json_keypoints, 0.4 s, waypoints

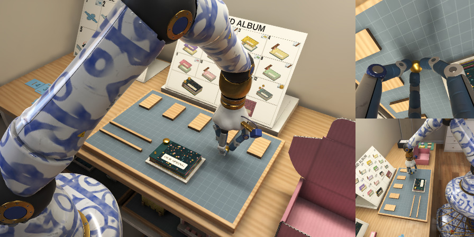R 525 -150 74, 0 -1 -100, -59 80 -1, 15, tips 0 -14 147, 15 9 147, -13 7 146. Base. Camera -47 -367 658, 65 43 -63, 55 -83 0
{"arm": {"points": [524.4, -149.5, 193.5, 535.3, -164.5, 73.7, 514.5, -136.3, 73.4], "thumb": [0.0, -14.0, 146.6], "index": [15.4, 8.8, 146.7], "middle": [-13.0, 7.5, 145.7]}, "base": [0.0, 0.0, 0.000]}

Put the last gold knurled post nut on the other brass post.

{"arm": {"points": [484.4, -94.1, 209.5, 493.7, -99.4, 89.5, 475.9, -89.7, 89.5], "thumb": [0.0, -7.3, 143.2], "index": [6.2, 3.4, 141.8], "middle": [-6.5, 3.6, 142.3]}}
